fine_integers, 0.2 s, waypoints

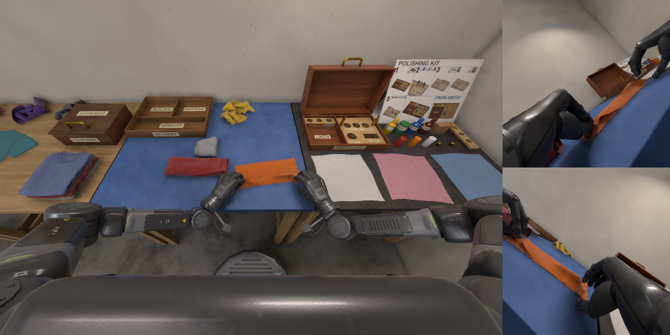R 405 -194 30, 66 24 -71, 67 24 70, 31, tips 15 23 124, 21 70 126, 4 70 125, -13 70 122, -27 72 109. L 422 36 24, 65 -49 -58, -46 35 -82, 0, tips 14 -40 125, 20 -48 125, 5 -49 127, -13 -47 121, -27 -49 110. Base. Head 0 54. Camera 66 -1 624, 58 0 -82, 0 -100 0
40527,-19355,2999,14726,20949,8616,3145,1519,2349,12447,2065,6973,12572,360,7015,12513,-1267,7035,12183,-2748,7248,10904,42244,3592,2355,-11041,22174,-11499,0,1367,-4023,12511,1985,-4824,12490,453,-4909,12654,-1268,-4712,12141,-2721,-4853,10956,0,0,0,1,9506

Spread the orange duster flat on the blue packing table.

41033,-19085,2908,14716,20955,8616,3129,1534,2315,12446,2060,6983,12595,358,7019,12509,-1206,7024,12183,-2740,7254,10901,42237,3575,2332,-11036,22174,-11501,0,1686,-6362,11570,1936,-3552,11942,440,-4045,12229,-1269,-4707,12142,-2714,-4850,10956,2,1,2,3,9501
